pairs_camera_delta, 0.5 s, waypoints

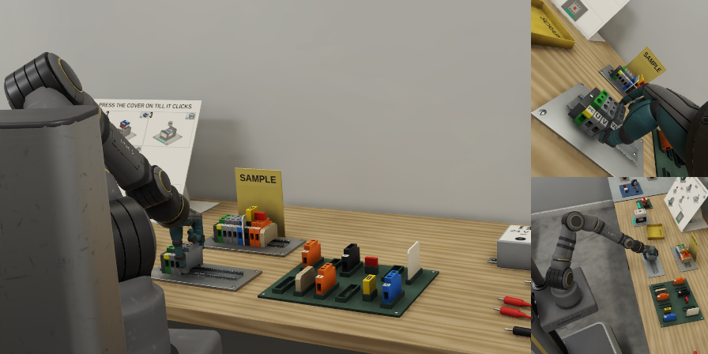R -138 143 1588, 13 91 40, 45 -41 79, 36, tips 13 6 105, 13 72 105, 6 37 53. Base. Camera 555, -7 -97 -24

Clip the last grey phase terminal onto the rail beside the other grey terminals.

position x=-3 y=+6 z=+3 rotation rx=-0.1 ry=+0.0 rz=+0.0 grip=-15 thumb thumb_x=+1 thumb_y=+26 thumb_z=-4 index index_x=+2 index_y=-25 index_z=-4 middle middle_x=+0 middle_y=+0 middle_z=+0 | base forward=+0 left=+0 turn_left=+0.0
